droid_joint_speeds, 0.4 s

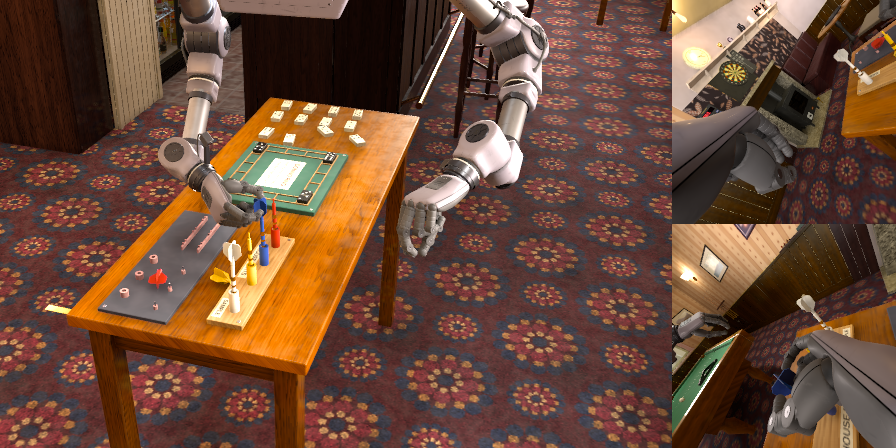R joints -42 -1 89 -89 56 145, 147 -20 143, -18 95 -26, 96 12 -26, 20, tips 16 22 108, 23 71 110, 5 44 74, -11 40 66, -27 38 60. L joints -34 46 104 -76 25 84, 350 301 213, 43 -6 -90, -55 78 -31, 12, tips 15 -33 124, 22 -61 125, 5 -60 125, -11 -40 66, -27 -38 59. Torso joints 657. Base. Camera 1472 305 940, -85 -11 -52, -15 99 2

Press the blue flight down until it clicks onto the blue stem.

[0.01, 0.00, -0.01, 0.00, 0.00, -0.01, 0.86, 0.000, 0.013, 0.000, 0.000, -0.012, 0.001, 0.000, 0.000, 0.000, 0.000, 0.000, 0.000, 0.000, 0.000, 0.000, 0.00, 0.00, 0.00, 0.00, 0.00, 0.00, 0.87, 0.000, 0.000, 0.000, 0.000, 0.000, 0.000, 0.000, 0.000, 0.000, 0.000, 0.000, 0.000, 0.000, 0.000, 0.000, 0.000, 0.000, 0.000, 0.000]
